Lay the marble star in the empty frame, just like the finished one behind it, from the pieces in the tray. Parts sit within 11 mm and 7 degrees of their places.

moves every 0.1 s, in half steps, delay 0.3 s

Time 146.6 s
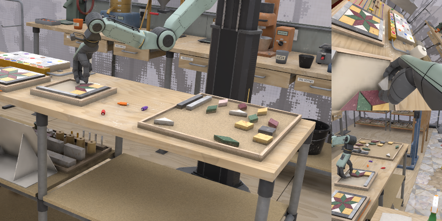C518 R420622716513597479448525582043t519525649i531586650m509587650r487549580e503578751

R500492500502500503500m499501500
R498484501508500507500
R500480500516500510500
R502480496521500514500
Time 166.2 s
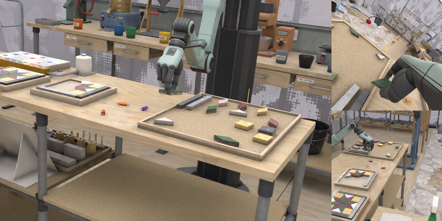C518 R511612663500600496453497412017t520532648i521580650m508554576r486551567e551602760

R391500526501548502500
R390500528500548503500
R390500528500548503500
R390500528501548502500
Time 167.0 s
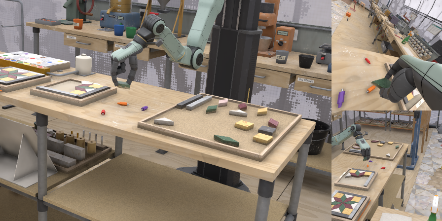C518 R463612675498600498406498466017t520532648i521580650m508554576r486551567e537597753

R391510526501546502500t503521495
R394512527500546503500
R403516525500542503500
R415516521501536502500
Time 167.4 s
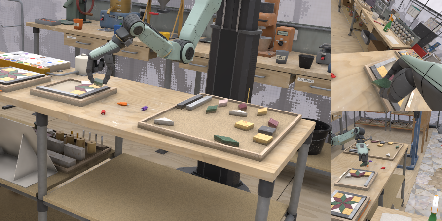C518 R441613681498600500400498497017t520532648i521580650m508554576r486551567e526589746

R427516517501532502500
R440516514500526503500
R456514512500518503500
R469508506501512502500
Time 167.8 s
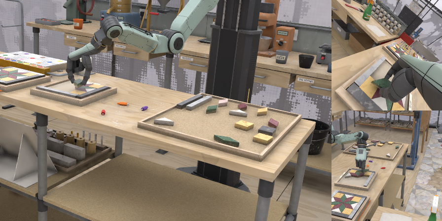C518 R418617687498600501405498532017t520532649i521580650m508554576r486551567e512578740

R482504504501508502500
hold
R500500500
hold
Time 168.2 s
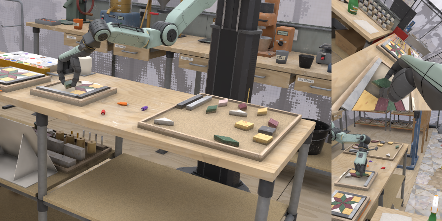C518 R410619689497600501410497543017t520532649i521580650m508554576r486551567e505569736

R500500500
hold
R500500500
R502508499
R502518499
R502522499
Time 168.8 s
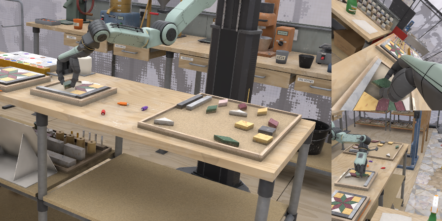C518 R409620689497600502410496544017t520532649i521580650m508554576r486551567e504568736

R500520500
R500514500
R499508498
hold
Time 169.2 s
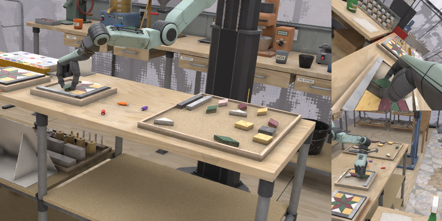C518 R409624689497600502410496544017t520532649i521580650m508554576r486551567e504568736

R499502498
hold
hold
Rt502516496i502484496
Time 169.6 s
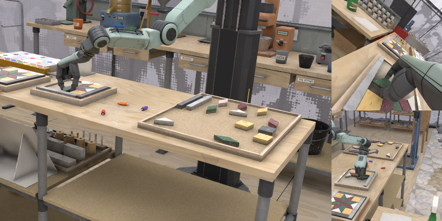C518 R409625689497600502410496544017t520532649i521580650m508554576r486551567e504568736

Rt501505499i501495499
Rt500499500i500501500
hold
Rt500499500
Ri500501500
Rt500497500i499503500
Rt500496500i499504500
Rm500500501r500500501
Rt500499500i500501500m500499506r500498505
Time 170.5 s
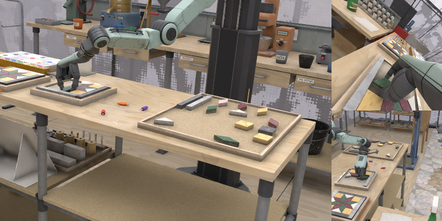C518 R408625689497600502410496544020t520529649i521583650m508554576r486551567e504568736

R500498500499502498500t500499500
R500496500494502492500i500499500
R498494501491500485500r500500502
R495492504490498480500m500500501
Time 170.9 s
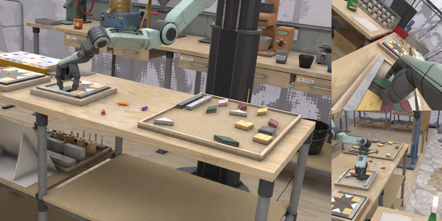C518 R408626689497600502410496544025t520527649i520586650m508554577r486551568e504568736

R494492505490500477500m500500503r500499503
R495492504490500477500t500501500m500499504r500499504
R496492501490500480500m500499504r500499505
R503494498492500483500m500499504
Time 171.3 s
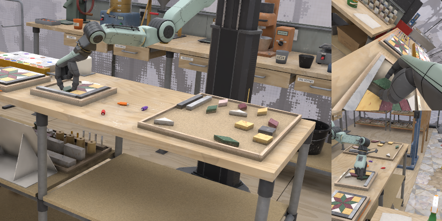C518 R409624689507600496411508545024t520526649i520586650m508553582r487550573e500565736

R512496493494500489500m500500503r500500502
R520498490m500501502r500500501
R523500490
R518500491m500501501
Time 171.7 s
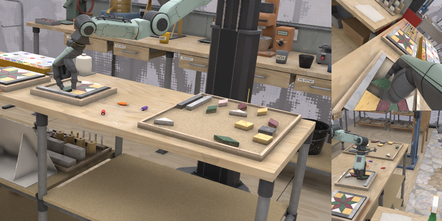C518 R409623689522597489413525544023t520527649i520586650m508551587r487548578e494558737

R512500493i499499499
R508500497
R504498499
R502492499502500503500
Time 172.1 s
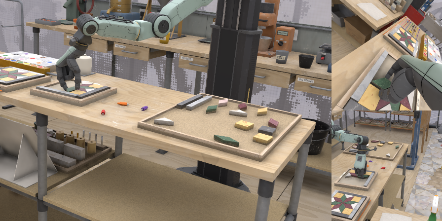C518 R413623687523596488414527543023t520527649i520586650m508552589r487548579e496561737

R499484498505500509500i500499500
R502482499508500517500
R504482499512500521500
R506482498513500523500
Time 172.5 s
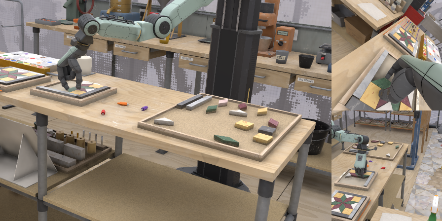C518 R414622686522597488414525543023t520527649i520586650m508553589r487548579e497562737

R506484498512500521500
R503488498509500518500
R502492499505500513500
R500496500503500508500
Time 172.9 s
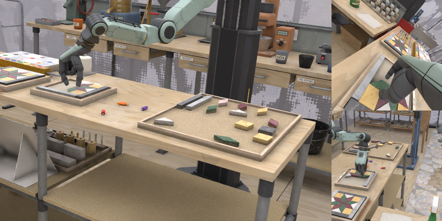C518 R414618686508600496411509545023t520527649i520585650m508553589r487548579e503567735

R500498500502500503500
hold
hold
Rt500499500i500502501m500500501
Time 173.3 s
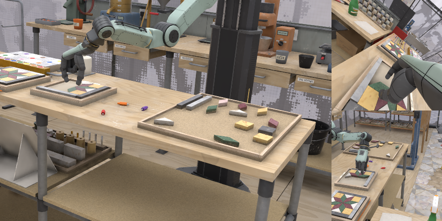C518 R414616686497600500411497545023t520527649i520585650m508553589r487548579e507570735

Rt499490502i500512502m499501514
Rt499477502i502524502m498512538
Rt500470500i506532499m498546554
Rt500471497i508524498m499568543
Ri508515497m502558520
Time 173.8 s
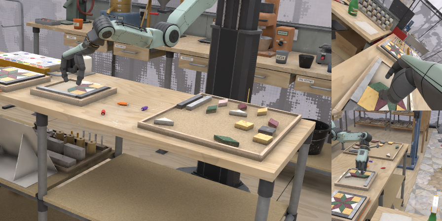C518 R414616686497600501411497545028t520524649i520590651m508552593r487548579e507570735

Rt500491498i506506499m502528503
Rm502511500
hold
R509498493500498500500t500504501i500496500m500495500
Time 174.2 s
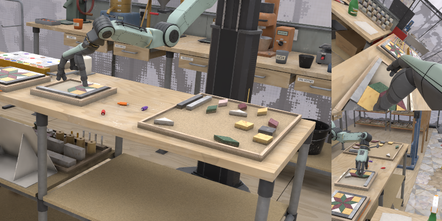C518 R414616686497600501411497545103t519492649i527621650m506607649r487548579e507570735

R528494481500492500500t500507501i500492501m500489500
R549490465500486500500t500510501i500490501m500489500
R567486450500482500500t500510500i500490500m500491500
R582486439500478500500t500510500i500489500m500491500
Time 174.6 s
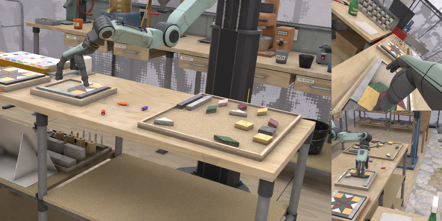C518 R414616686497600501411497545116t519488648i531625649m508625650r487548579e507570734

R590488433500474500500t500510500i500490500m500489500
R594490429502472499500t500511500i500490500m500489500
R596494428502472499500t500511500i500490500m500489500
R596498428500472500500t500510500i500490500m500489500
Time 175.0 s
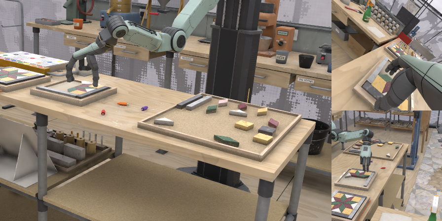C518 R428613675497600500405497532089t519501649i531609650m508610650r487548579e516575733

R594500429499472498500t500509500i500490500m500495500
R594500429500474497500t500508500i500495500m500495500
R596500428499474498500t500502500i500496500m500496500
R595500426499472498500t500503500m500497500
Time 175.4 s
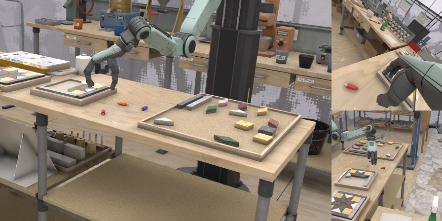C518 R450612659496600500401496511063t519514649i531597650m508596650r487548579e527579730

R596502428499472498500t500503499i500497499m500498499
R594504429500472500500t500501500i500500499m501500500
R591508431500474500500t500501500i500501500
R586512435499476498500
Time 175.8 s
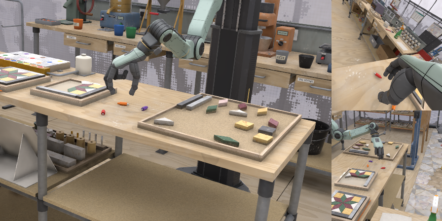C518 R471612643497600500401497490051t519521649i531590650m508590650r487548579e536580726

R577516443499478498500
R566516451499480498500m499500500
R554514458499484498500
R543512467499488498500
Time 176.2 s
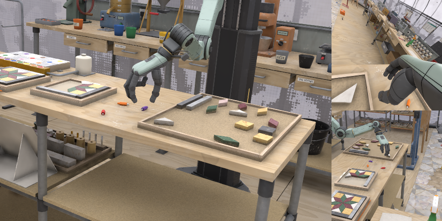C518 R492613627497600499405497470049t519523649i531590650m509590650r487548579e544579721

R531510478499490498500
R519506485500494500500
R508502494
R503500498
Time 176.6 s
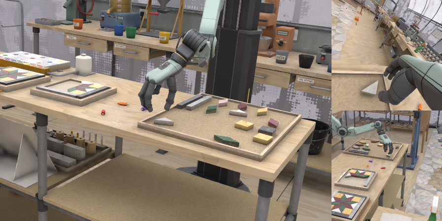C518 R504617618497600499409497458049t519523649i531590650m508590650r487548579e549577718

hold
hold
hold
R500514503499498498500
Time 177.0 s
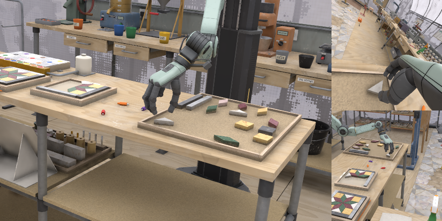C518 R507618616497600499410497456049t519523649i531590650m508590650r487548579e550576717

R500526503
R501530502
R501528502
R501524502
R500516500
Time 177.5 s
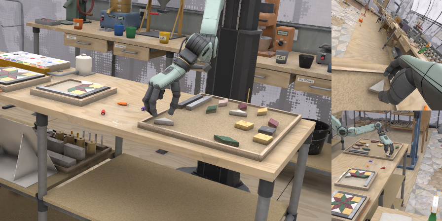C518 R507621616498600499411498455049t519523649i531590650m508590650r487548579e550577718

R500508500
hold
hold
R500500500
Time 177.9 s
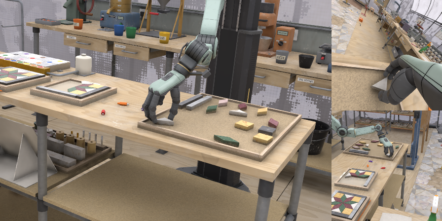C518 R507626616498600499411498455049t519523649i531590650m508590650r487548579e550578719

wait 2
Rt500502500i500498500m500498500
Rt500505500i500495500m500494500
Rt500508500i500491500m500491500
Rt500510500i500490500m500490500
Rt500499500i500494500m500495500
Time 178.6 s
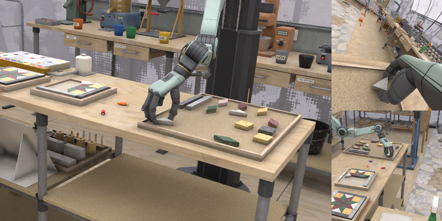C518 R507626616498600499411498455047t520524649i531589650m508589650r487548579e550578719

Rt500500499i500498500m500499500
Rt501508498i499496499m500498499r500500499
Rt502518496i499493498m500495498r500500496
Rt502522495i498490497m500492497
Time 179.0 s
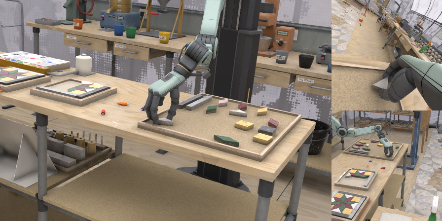C518 R507626616498600499411498455034t519528649i531581651m508580650r487548579e550578719

Ri498489497r500500496
Ri498486496m500493497r500500497
Ri498485496m500494498r500500497
R500496500t501518495r500501497
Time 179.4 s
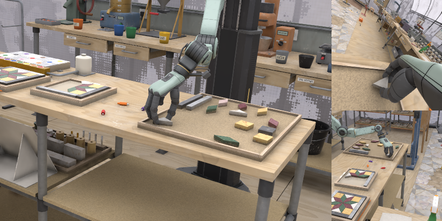C518 R507626616498600499411498455028t520533648i531582650m508577649r487548576e550578719

R500476500m500496499r500501497
R494452505
R467446523500504500500t502518495r500501497
R436454545500506500500
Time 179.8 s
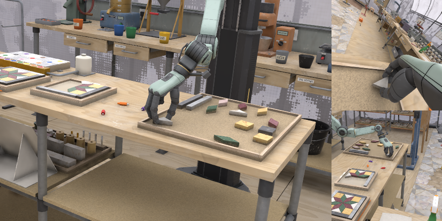C518 R507625616498600499411498455027t519533648i532582650m507575648r487549572e550578719

R411466562500508500500
R400474568500510500500r500502499
R397484573502510499500
R397490573500510500500
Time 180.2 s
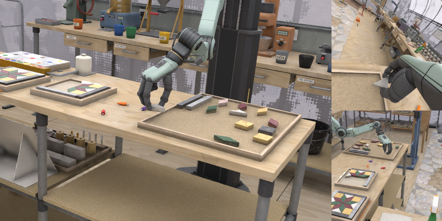C518 R500616621498600498410497457027t519533648i532581650m507576649r487550569e547579721

R399498572500510500500
R396498571501512502500
R396498571501512502500
R397500573500510500500
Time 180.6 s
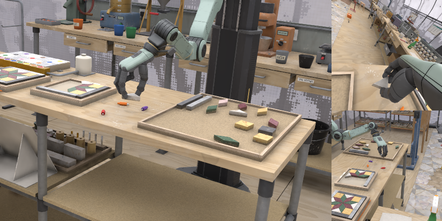C518 R475612639498600498406498465026t519533648i532581650m507576649r487552568e538582728

R397500573500510500500
R399500572501510502500
R399500572501510502500
R399502572500510500500
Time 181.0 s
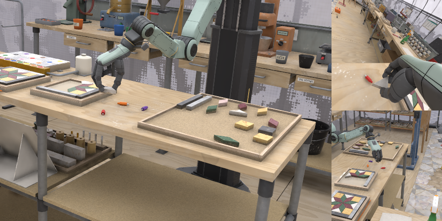C518 R452612655498600499404498472026t519533648i532581650m507576649r487552568e528583735

R397506570500510500500
R400512570501510502500
R410516563500510503500
R420520557500508503500
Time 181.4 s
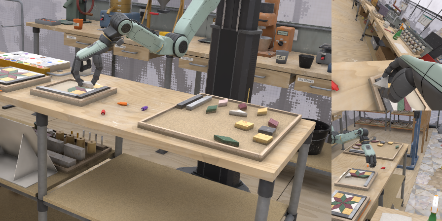C518 R429612671499600499402498480026t519533648i532581650m507576649r487552568e517581740

R434520546501506502500
R446518537500506500500t503518495i497485496
R460514526
R474510518500504503500
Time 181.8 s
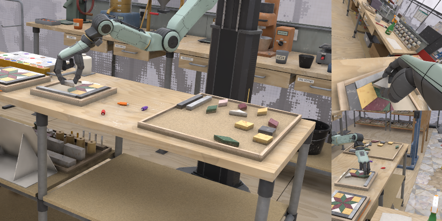C518 R409616685498600500401498486026t519533648i532581650m507576649r487552568e507578745

R487506510
R495500504
hold
R500500500
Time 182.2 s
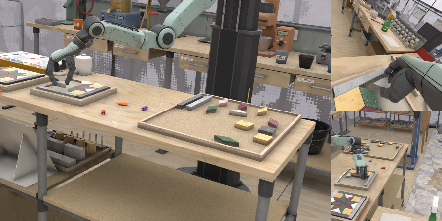C518 R401619690498600500401498489026t520533648i532581650m507576649r487552568e502574746

hold
hold
R504504499500494500500
R507512499498488501500
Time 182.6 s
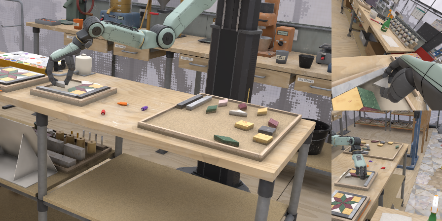C518 R401619690498600500401498490026t520533648i532581650m507576649r487552568e502574747

R504520502m501497499
R501524502500498500500
R499518498
R500514497
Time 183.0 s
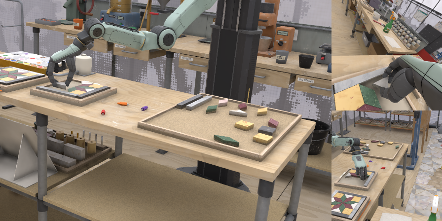C518 R402621690497600499401497485026t520533648i532581650m507576649r487552568e503576748

R500506500
R501502502
hold
R500502500
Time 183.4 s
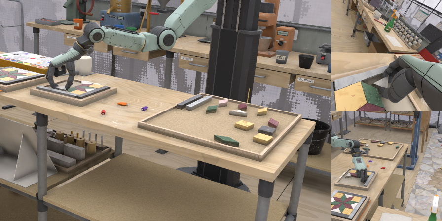C518 R401625690497600499401497484027t520533648i532581650m508576649r487552568e503576748

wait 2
Rt501509498i498492498m500499500
Rt500499500i500499500m500499500
Ri500501500m500501500
hold
Rt500500499i500501500m500502500
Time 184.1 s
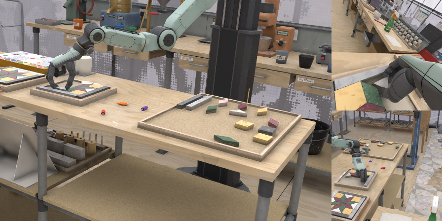C518 R401625690497600499401497484027t520533648i532582650m508576649r487552568e503576748

Rt500499500i499501500m500502500
Rt500495500i499505500m500507500r500500501
Rt500494501m501511501r500498505
Rt500496500i499504499m501512501r500497508
Ri499502499m501509501r500497508
Rt500497501m500502501r500499506
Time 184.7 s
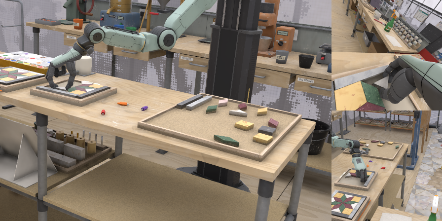C518 R401626690497600499401497484033t520530648i532585650m507578648r487552568e503576748

Rm500498500r500500504
R502492499t500497501m500496500
R502480499i500500501
R499474498498492501500t500497500i500498500m500499500
